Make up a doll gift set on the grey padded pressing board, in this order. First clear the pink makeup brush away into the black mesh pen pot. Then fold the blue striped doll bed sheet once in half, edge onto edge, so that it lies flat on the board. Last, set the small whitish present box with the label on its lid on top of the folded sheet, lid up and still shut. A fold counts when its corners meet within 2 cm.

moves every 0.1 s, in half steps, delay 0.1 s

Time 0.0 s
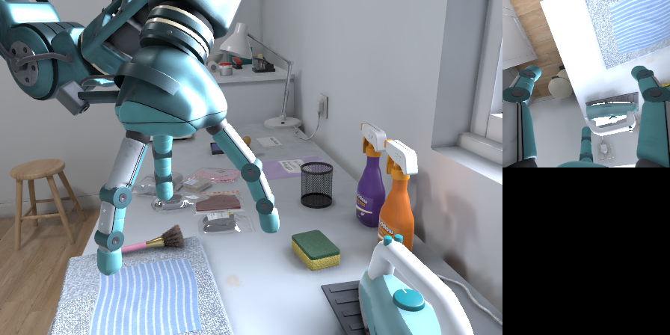C519 R482539341500600500560500580148t500416653i573542653m427542653e439504385

hold
R498506513497494499500t500506500i495497500m505497500
R493516532494482497500t500512500i490494500m510494500
R486528556492474493500t500511500i490494500m510494500
R480534577492470493500t500509500i491495500m509495500
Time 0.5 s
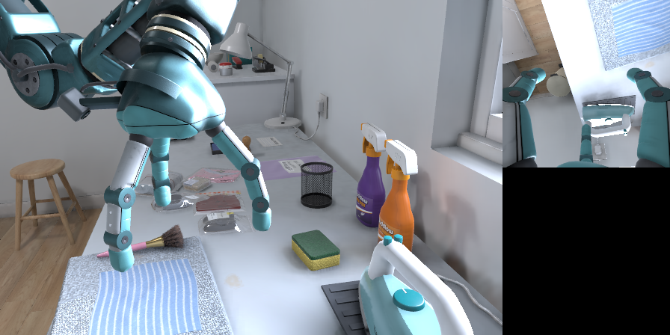C519 R481542347503600496551502586130t500427653i563537653m437537653e434510391

R472540592495470496500t500506500i491495500m509495500
R467542602497472499500t500505500i491495500m509495500
R464544606500474500500t500505500i491495500m509495500
R462544605500474500500t500507500i491495500m509495500
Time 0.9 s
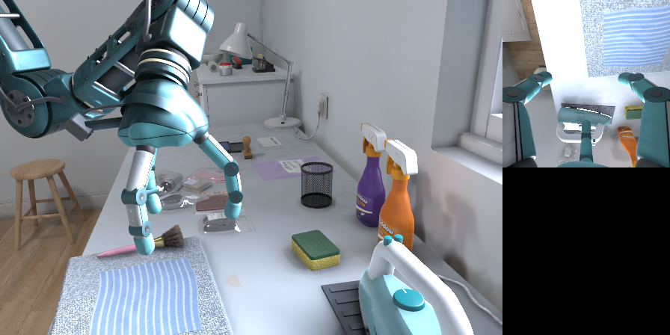C519 R476550365505600494534504594111t500434653i554531653m446531653e424520402

R462544605503474501500t500508500i490494500m510494500
R461544608503476501500t500508500i490494500m510494500
R463542607503478501500t500508500i491495500m509495500
R460542606503476501500t500508500i496498500m504498500
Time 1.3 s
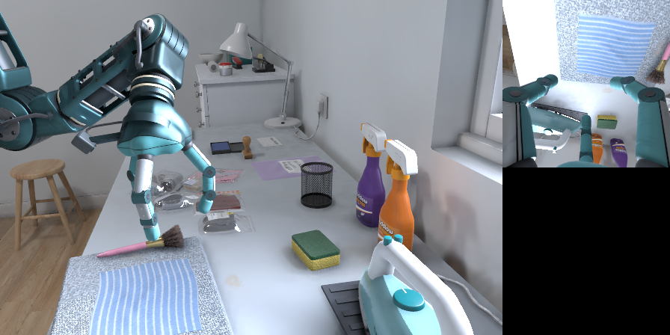C519 R467560390506600496514503599084t500444653i541524653m459524653e405528415

R462544605505476501500t500508500i497498500m503498500
R462544605505476501500t500505500
R461546604504476502500t500508499i487493497m513492497
R459548605504476502500t500502500i499500500m501500500
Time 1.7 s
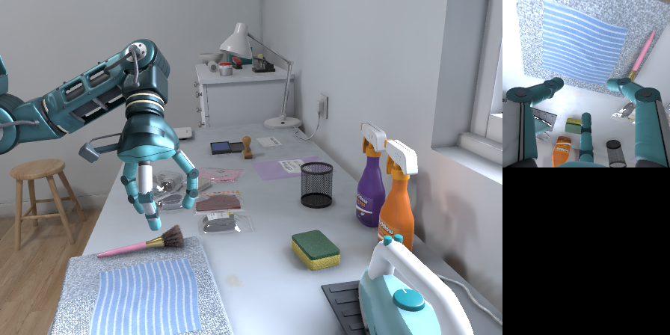C519 R458570413506600498496502600070t500453653i536521652m464521652e392530418

R459550600504478502500t500506499i496498499m504498499
R456552592505480504500t500501500i506503501m494503501
R457554578501484506500
R459554561501488509500
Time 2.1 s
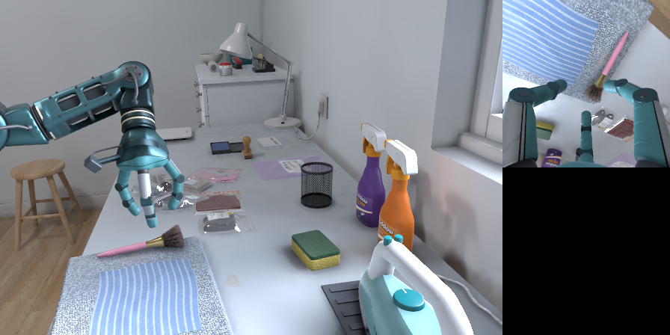C519 R449580432503600500482501598069t500457652i537521652m463521652e387531418

R467550540500490507500t500499500
R481546523502492503500
R494532510501494502500
R499514503
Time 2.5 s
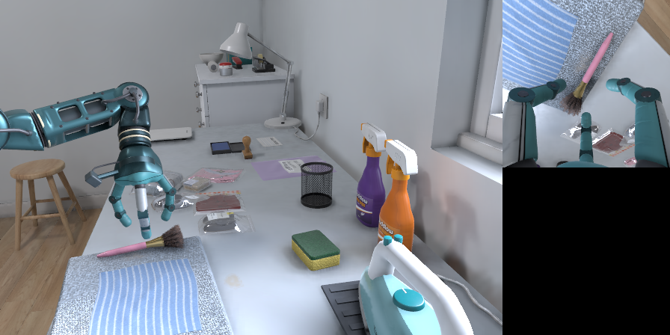C519 R444590438500600500476500597071t500456652i538522653m462522653e386531417

R501502502
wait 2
Ri499500500m501500500
R502502499t500506500i496497500m504497500
R501506497t500510500
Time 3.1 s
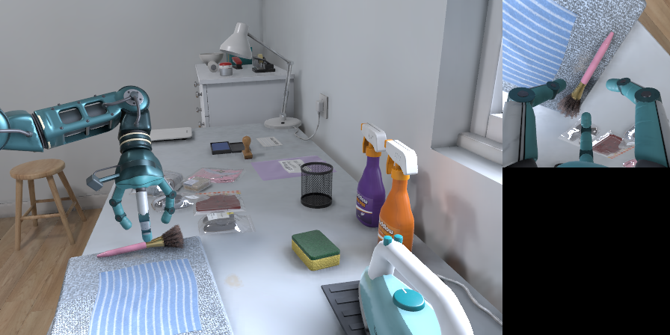C519 R445590438500600500476500597069t500457652i537521653m463521653e386531418

R501510497t500505500i495497500m505497500
R501512497500498500500t500505500i495497500m505497500
R501512497t500501500i498499500m501499500
R499512498t500510498i489494497m511494497
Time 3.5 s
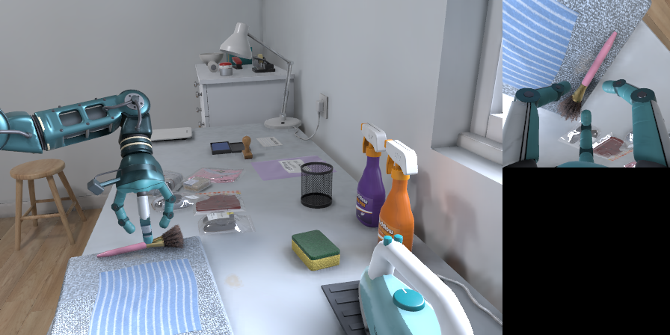C519 R445593438500600500475500597056t500465652i532518653m468518653e386531417

R499510498t500501500i498499500m502499500
R501510497t500507498i490494497m510494497
R501510497502498499500t500496501i503502501m497502501
R499512498
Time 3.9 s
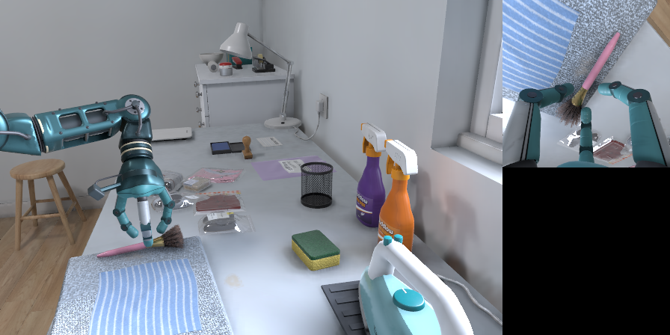C519 R445595437500600500474500597041t500470651i525514651m475514651e386531417

R499512498500500500500
R500512500
R501510502
R501510502
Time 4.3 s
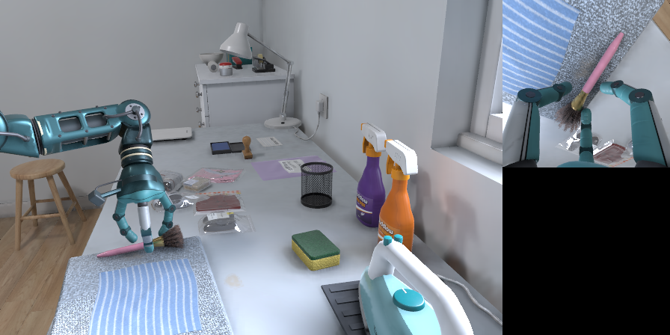C519 R445597437500600500474500597052t500466652i530517652m470517652e386531417

R500510500
R500512500
R500512500
R500510500
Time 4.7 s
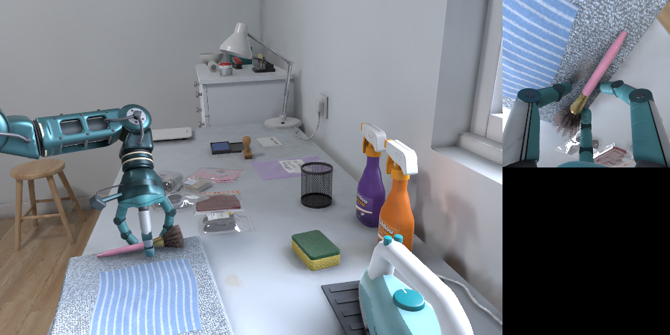C519 R445600437500600500474500597052t500466652i530517652m470517652e386531418

R500512500
R500500500
hold
hold
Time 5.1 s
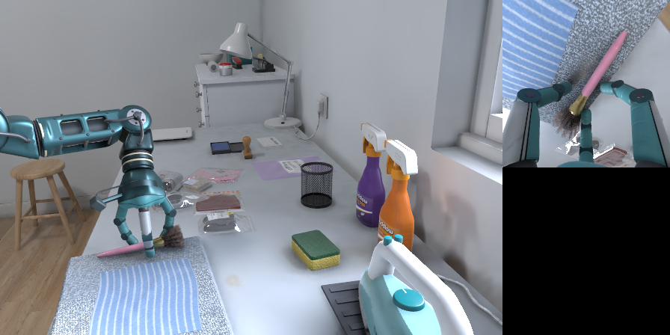C519 R445600437500600500474500597052t500465652i530517652m470517652e386531418

hold
hold
hold
hold
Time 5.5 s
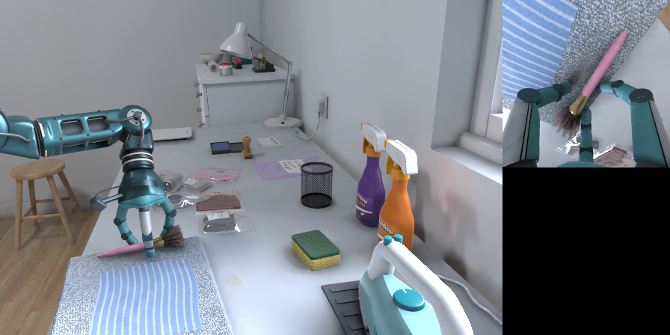C519 R445600437500600500474500597052t500465652i530517652m470517652e386531418

R500496500
R500492500
hold
hold
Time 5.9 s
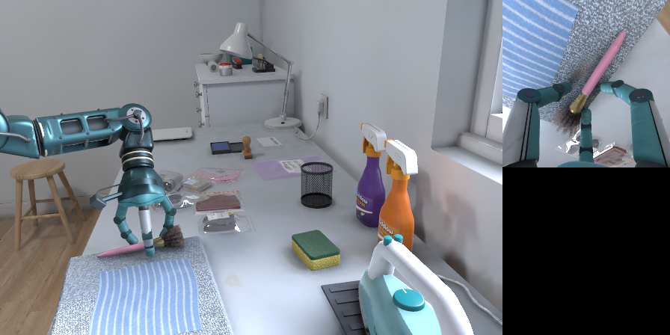C519 R445599437500600500474500597052t500465652i530517652m470517652e386531417

hold
R500500500t500506500i495497500m505497500
Rt500511500i491495500m509495500
Rt500512500i490494500m510494500
Rt500512500i490494500m510494500
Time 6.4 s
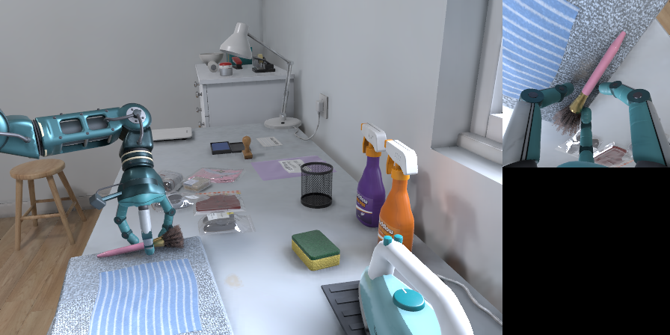C519 R445599437500600500474500597038t500473653i524514652m476514652e386531417

Rt500502499i497498499m503498499
Rt500505498i493496497m507496497
Rt500507496i491495495m509495495
Rt500507497
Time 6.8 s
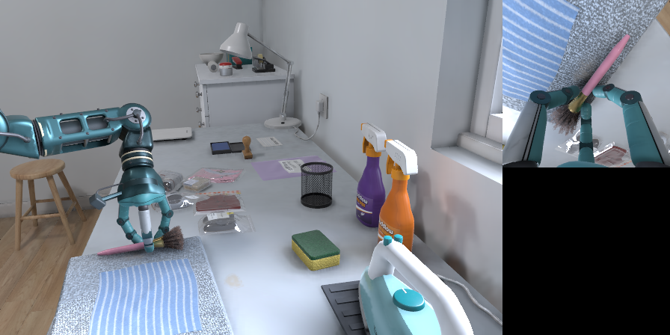C519 R445599437500600500474500597022t500480652i516510651m483510651e386531417

hold
Ri496498499
hold
hold
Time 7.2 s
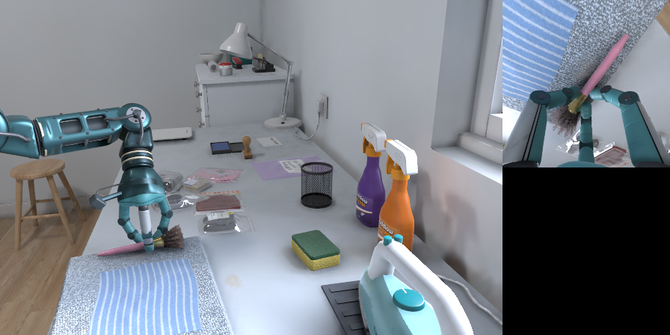C519 R445599437500600500474500597018t500480652i513508650m485509650e386531417

hold
hold
R504472502
R511446507
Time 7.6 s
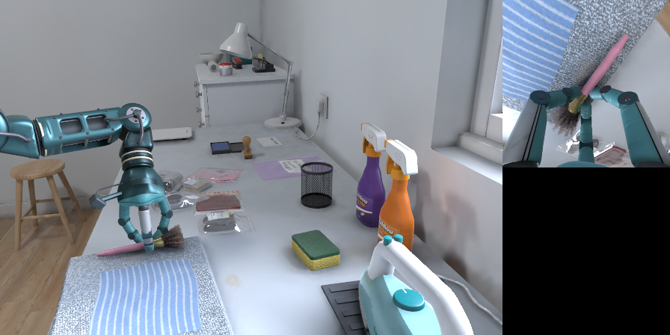C519 R445597437500600500474500597018t500480652i513508650m485508650e386531417

R529430518502498496500
R547428529505498493500
R561428538506496487500
R573434546508494482500
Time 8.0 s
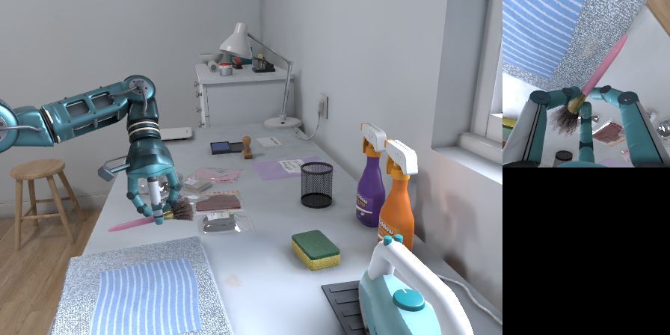C519 R454582443506600504472498596018t500480652i513508650m485508650e392530421

R577442550510492478500
R580446551512490477500
R583450551513490474500
R586454552513490471500
